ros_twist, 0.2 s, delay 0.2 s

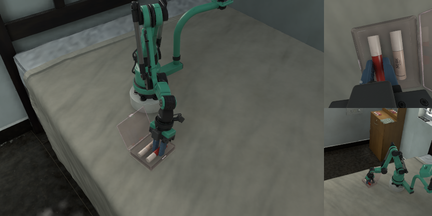R 230 -125 29, 5 -25 -97, -98 -18 0, 16. Camera 732 -475 800, -58 43 -69, 60 80 -1

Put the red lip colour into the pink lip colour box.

twist: {linear: {x: 0.000, y: 0.000, z: 0.000}, angular: {x: 0.00, y: 0.00, z: 0.00}}
gripper: {position: 0.031}
